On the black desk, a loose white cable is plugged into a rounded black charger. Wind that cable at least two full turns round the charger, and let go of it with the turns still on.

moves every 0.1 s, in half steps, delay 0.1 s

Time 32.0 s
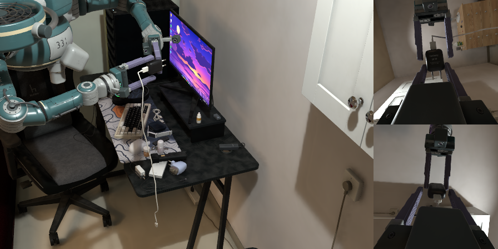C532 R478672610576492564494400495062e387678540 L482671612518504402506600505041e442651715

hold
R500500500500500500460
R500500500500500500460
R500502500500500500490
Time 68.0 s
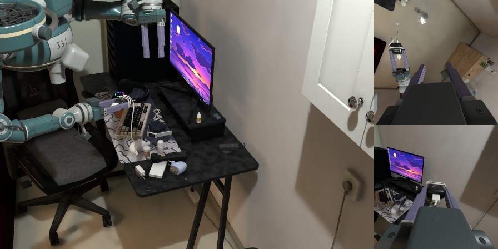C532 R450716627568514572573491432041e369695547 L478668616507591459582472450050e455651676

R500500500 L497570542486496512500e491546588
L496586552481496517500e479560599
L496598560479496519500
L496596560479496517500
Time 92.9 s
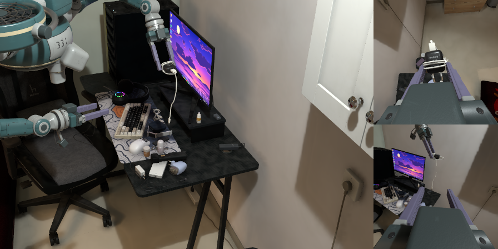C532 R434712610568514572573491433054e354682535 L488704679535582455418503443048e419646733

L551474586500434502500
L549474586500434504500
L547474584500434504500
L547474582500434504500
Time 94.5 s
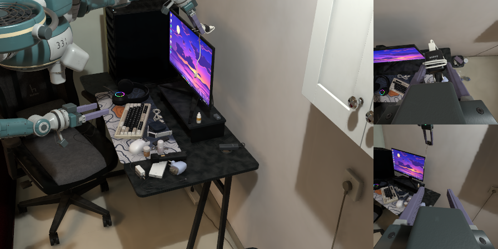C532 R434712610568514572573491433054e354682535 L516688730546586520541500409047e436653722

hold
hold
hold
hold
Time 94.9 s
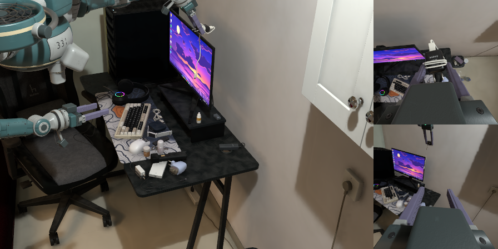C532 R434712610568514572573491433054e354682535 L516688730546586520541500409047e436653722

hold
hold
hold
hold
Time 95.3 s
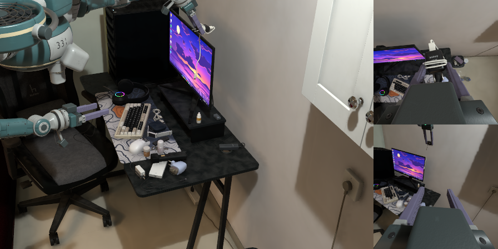C532 R434712610568514572573491433054e354682535 L516688730546586520541500409047e436653722

hold
hold
hold
hold
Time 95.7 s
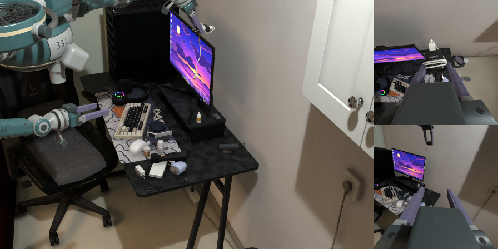C532 R434712610568514572573491433054e354682535 L516688730546586520541500409047e436653722

hold
R500504500 L500504500
R500510500e500510500 L500510500e500510500
R500520500e500520500 L500518502e500520500
R500526500e500528500 L500526500e502528498
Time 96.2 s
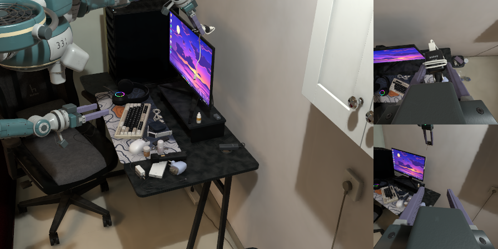C532 R434714610568514572573491433054e354684535 L516690730546586520541500409047e436655722

R500532500e500534500 L500532500e502534498
R500540500e500540500 L500538500e500540500
R500548500e500546500 L500546500e500546500
R500552500e500550502 L500552500e498548502
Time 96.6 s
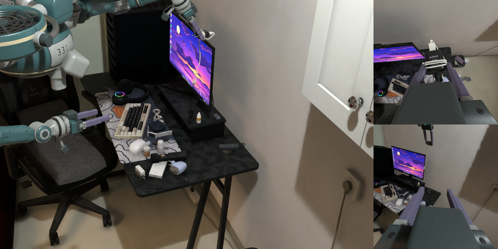C532 R434722610568514572573491433054e354691535 L516698730546586520541500409047e436662722

R500558500e502552504 L500558500e498550502
R500554500e500550502 L500552500e498546502
R500548500e500546500 L500548500e500546500
R500544500e500546500 L500544500e500546500
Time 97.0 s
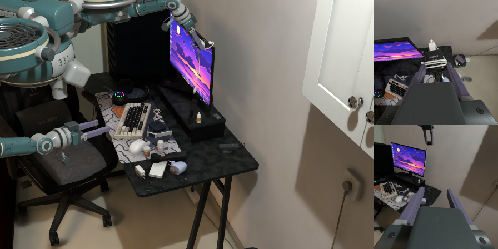C532 R434732610568514572573491433054e355701535 L516708730546586520541500409047e435672722

R500546500e500546500 L500546500e502546498
R500544500e500546500 L500544500e500544500
R500546500e500546500 L500546500e500546500
R500544500e500544500 L500544500e500546500
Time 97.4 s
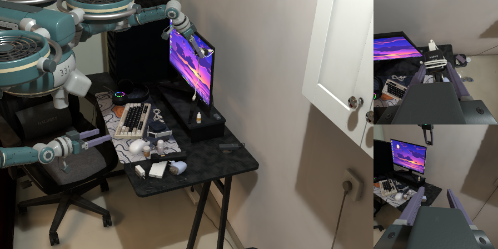C532 R434741610568514572573491433054e354711535 L516717730546586520541500409047e435681722

R500542500e500544500 L500542500e502544498
R500544500e500544500 L500544500e500544500
R500546500e500544500 L500544500e500544500
R500546500e500544500 L500544500e500544500
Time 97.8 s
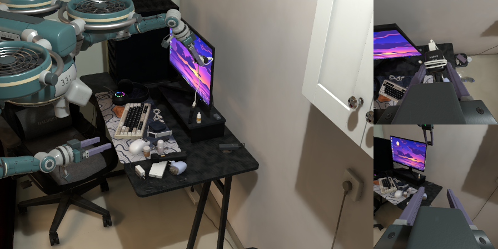C532 R434750610568514572573491433054e354719535 L516726730546586520541500409047e435690722

R500542500e500542500 L500540500e500542500
R500542500e500542500 L500542500e500542500
R500542500e500542500 L500542500e500542500
R500542500e500542500 L500542500e500542500
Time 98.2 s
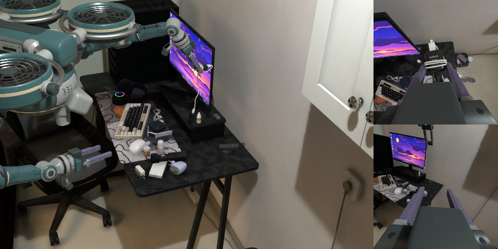C532 R434759610568514572573491433054e354728535 L516734730546586520541500409047e435698722

R500542500e500542500 L500542500e500542500
R500542500e500542500 L500542500e500542500
R500542500e500542500 L500542500e500542500
R500542500e500544500 L500542500e500542500
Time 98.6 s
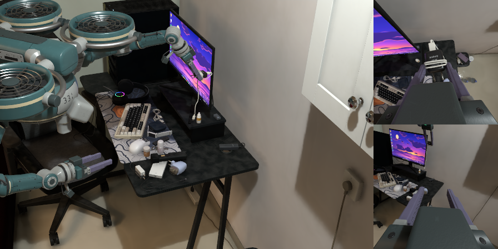C532 R434767610568514572573491433054e354736535 L516743730546586520541500409047e435707722

R500546500e500546500 L500544500e500544500
R500544500e500544500 L500542502e502544498
R500542500e500542500 L500542502e502544498
R502542500e500542500 L500542500e500542500
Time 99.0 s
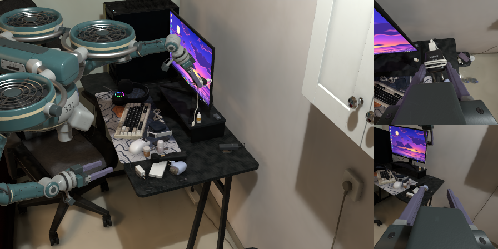C532 R434776610568514572573491433054e354745535 L516752730546586520541500409047e435716722

R500542500e500542500 L500542500e500542500
R500542500e500542500 L500542500e500542500
R500542500e500540500 L500540500e500540500
R500540500e500540500 L500540500e500540500
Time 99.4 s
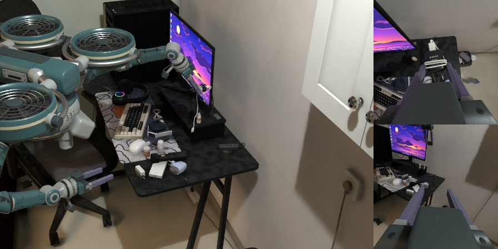C532 R434784610568514572573491433054e354753535 L516760730546586520541500409047e435724722

R500538500e500540498 L500538500e500540500
R500542500e500544498 L500542500e500542500
R500546500e500546500 L500544500e500546500
R500548500e500548500 L500548500e500548500
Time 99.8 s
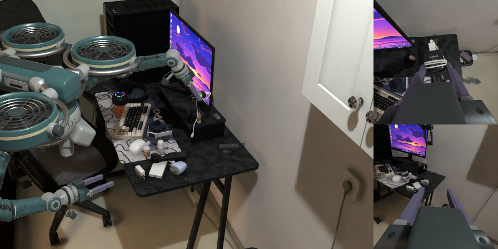C532 R434792610568514572573491433054e355762535 L516768730546586520541500409047e435733722

R500546500e500546500 L500546500e500548498
R500544500e500546500 L500544500e502544498
R500538500e500542498 L500538500e502542498
R500530500e498538498 L500530500e502538498
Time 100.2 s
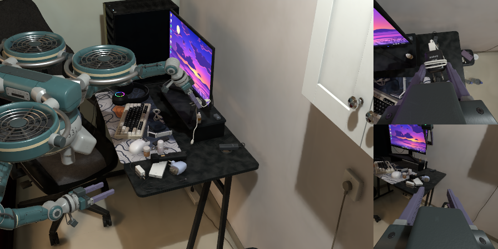C532 R434801610568514572573491433054e354771535 L516777730546586520541500409047e435742722

R500522500e500528498 L500522500e502530498
R500516500e500518500 L500516500e502518498
hold
hold
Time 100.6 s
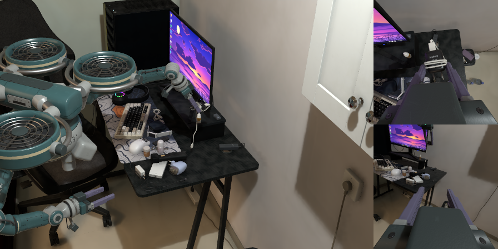C532 R434805610568514572573491433054e354775535 L516781730546586520541500409047e436746722

hold
L500524500
R500502500 L500548498
L500572492
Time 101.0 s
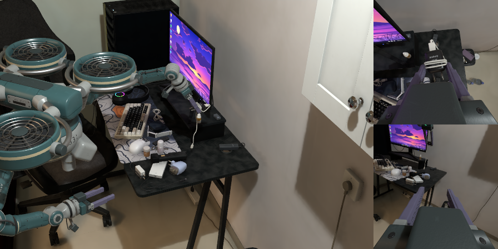C532 R434805610568514572573491433054e354775535 L516784730546586520541500409047e435747722

L503584482
L505588468500502502500
L507584454
L508580444
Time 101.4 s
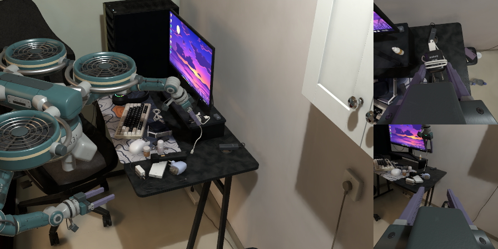C532 R434806610568514572573491433054e354775535 L517800725545587520540500408047e435752721

L508578440
L510576438
L510574438
L510574438
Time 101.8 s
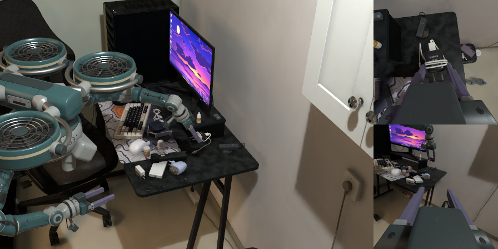C532 R434806610568514572573491433054e354775535 L519816714545587520540500408047e439759715

L508576442
L508580448
L507582456
L505574474
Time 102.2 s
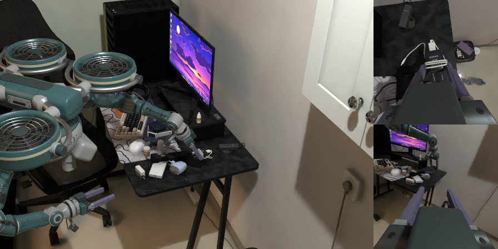C532 R434806610568514572573491433054e354775535 L521832703545587520540500408047e442767705

L502564488
L500546498
L500534500
L500518502
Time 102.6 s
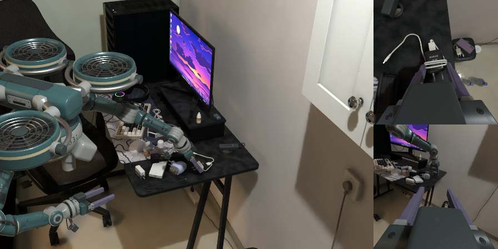C532 R434806610568514572573491433054e354775535 L521843700545587520540500408047e443772698

hold
hold
hold
L500500500
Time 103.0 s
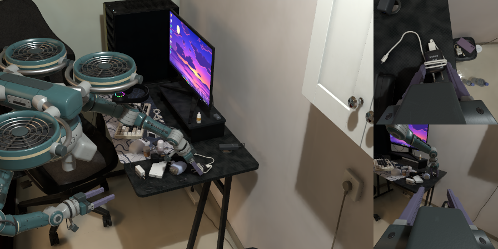C532 R434806610568514572573491433054e354775535 L521845700545587520540500408047e443772698

L500504500
L500508500
L500508500
L500508500
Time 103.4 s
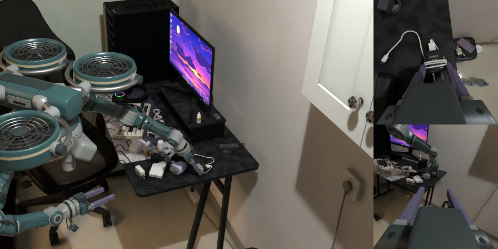C532 R434806610568514572573491433054e354775535 L521846700545587520540500408047e443772697

L500508500
L500510500
L500500500
hold
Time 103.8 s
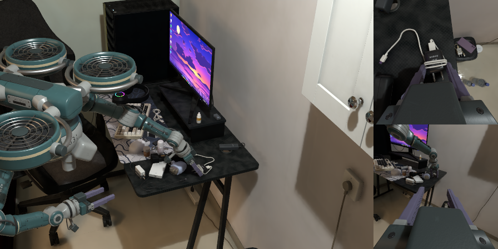C532 R434806610568514572573491433054e354775535 L521847700546587520540500408047e443773696

hold
L500500500
hold
hold
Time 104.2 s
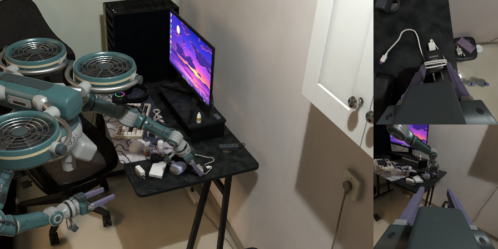C532 R434806610568514572573491433054e354775535 L521847700545587520540500408047e443773696

hold
L500500500500500500525
hold
hold
